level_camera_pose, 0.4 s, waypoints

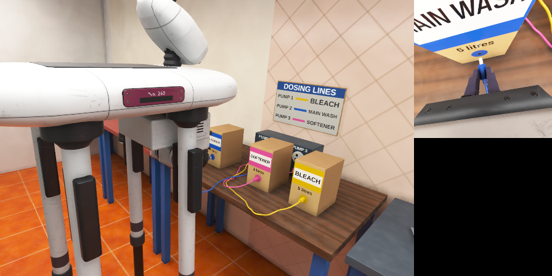R 24 560 1402, 40 84 37, 67 1 -74, 16. Base. Camera 624, 1 30 95, 100 -5 0
R506640601540584537567501426016 B500500500

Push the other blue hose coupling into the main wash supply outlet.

R510640604541583538567501426000
